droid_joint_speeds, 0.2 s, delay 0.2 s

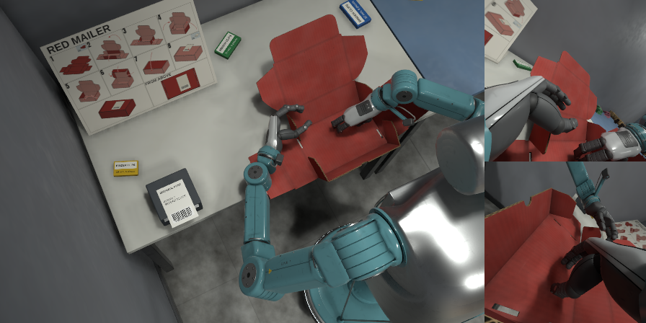R joints 35 23 -49 103 51 -67 -34, 420 -28 798, 10 0 -99, 15 99 2, 45, tips 15 17 124, 21 77 126, 4 77 126. L joints 13 37 -31 93 139 -26 -20, 474 111 886, 2 -100 -8, -100 -2 -2, 30, tips 15 -24 124, 21 -69 126, 4 -69 126. Torso joints 301. Base. Camera 19 512 2122, 31 -14 -94, -42 -91 0

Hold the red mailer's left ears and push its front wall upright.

[0.00, 0.00, 0.00, 0.00, 0.00, 0.00, 0.00, 0.69, 0.005, -0.004, 0.001, 0.007, 0.003, -0.005, 0.000, 0.000, 0.000, -0.23, 0.07, 0.02, 0.18, -0.02, 0.11, 0.04, 0.68, 0.000, 0.000, 0.000, 0.000, 0.000, 0.000, 0.000, 0.000, 0.000, 0.000, 0.000, 0.000, 0.00]
